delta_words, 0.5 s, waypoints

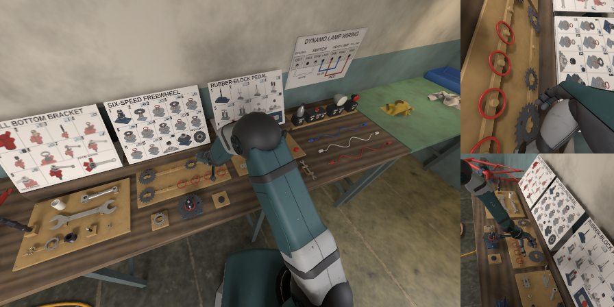R -105 739 567, 25 87 43, -90 5 43, 81, tips 15 -1 124, 21 94 126, 4 95 125. Base. Camera 796, 0 77 64, 100 0 0

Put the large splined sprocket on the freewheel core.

R right 8 down 11 away 29 cw 2 open 1t500499500i500501500m500499500 B500500500
